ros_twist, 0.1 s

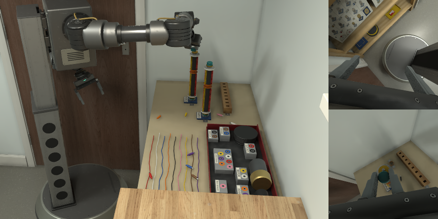R 648 -69 1105, 50 52 -69, 72 -69 0, 27. L 134 106 808, 30 -34 -89, -95 -18 -25, 110. Base. Camera -96 -1647 1814, 30 79 -53, 94 -34 1

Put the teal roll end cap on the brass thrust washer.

right_twist: {linear: {x: 0.055, y: 0.062, z: -0.011}, angular: {x: 0.00, y: 0.00, z: 0.00}}
right_gripper: {position: 0.001}
left_twist: {linear: {x: 0.000, y: 0.000, z: 0.000}, angular: {x: 0.00, y: 0.00, z: 0.00}}
left_gripper: {position: 0.110}
cmd_vel: {linear: {x: 0.000, y: 0.000}, angular: {z: 0.00}}
